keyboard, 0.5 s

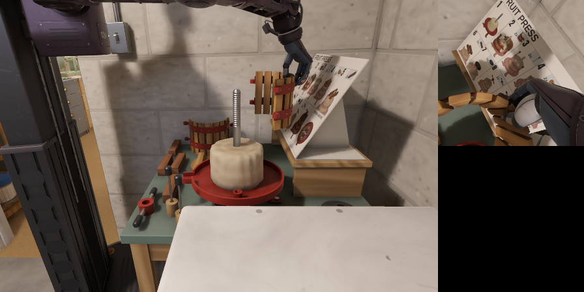R 209 108 755, -26 96 -7, 92 27 29, 9, tips 13 28 104, 18 50 105, 3 49 106, -11 43 102, -23 45 92. Base. Camera 423, -1 38 93, 100 3 0

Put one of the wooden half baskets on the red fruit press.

> a1 x9 B -38 9 -12.5
